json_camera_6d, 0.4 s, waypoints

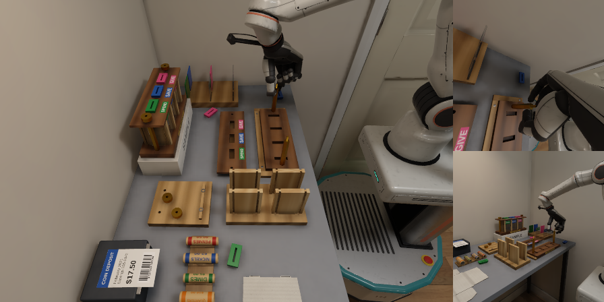R 178 -201 881, 12 85 52, 51 -50 70, 12, tips 25 43 155, 25 90 157, 9 62 105, -14 57 94, -30 55 84. Base. Camera 620, -3 -68 -73
{"arm": {"position": [0.178, -0.201, 0.881], "rotation": [-0.849, -0.179, 0.497, 0.513, -0.501, 0.697], "gripper": 0.012, "thumb": [0.025, 0.043, 0.155], "index": [0.025, 0.090, 0.157], "middle": [0.009, 0.062, 0.105], "ring": [-0.014, 0.057, 0.094], "little": [-0.030, 0.055, 0.084]}, "base": [0.000, 0.000, 0.000]}

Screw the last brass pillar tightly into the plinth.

{"arm": {"position": [0.180, -0.204, 0.884], "rotation": [-0.916, 0.400, -0.044, -0.282, -0.560, 0.779], "gripper": 0.011, "thumb": [0.025, 0.043, 0.154], "index": [0.025, 0.091, 0.157], "middle": [0.009, 0.062, 0.105], "ring": [-0.014, 0.058, 0.094], "little": [-0.030, 0.055, 0.084]}, "base": [0.001, 0.000, 0.000]}
